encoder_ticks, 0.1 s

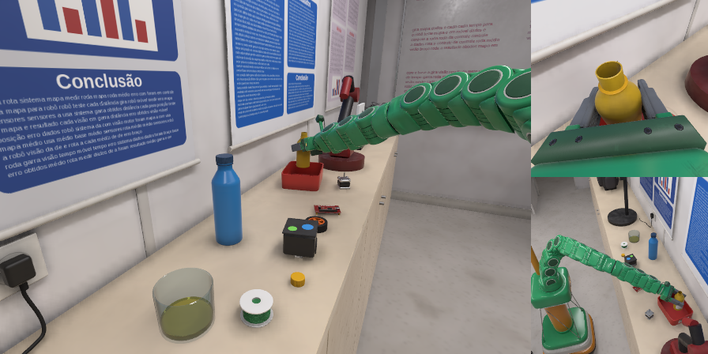R joints -14 15 35 13 -164 3 -59, 860 -489 140, 77 -54 -33, -57 -82 1, 58. Camera 464 627 404, 43 -85 -32, -90 -45 -1
1887,2222,2443,2195,181,2087,1379,58

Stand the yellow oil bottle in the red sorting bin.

1957,2238,2384,2222,264,2133,1426,48
